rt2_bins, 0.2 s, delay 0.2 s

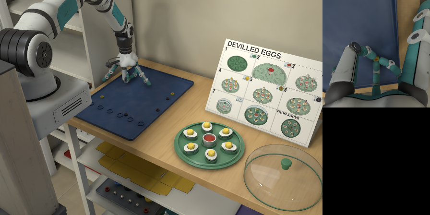R 677 197 7, 0 0 -100, 94 34 0, 12, tips 0 -13 132, 110 -36 132, 9 12 133, -8 12 133, -110 -36 132. Base. Camera -402 -757 867, 66 47 -58, 56 -83 -4

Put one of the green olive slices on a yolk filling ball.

0 120 100 145 128 128 128 239 128 128 128 128 128 128 128 128 128 128 128 128 128 128 128 128 128 128
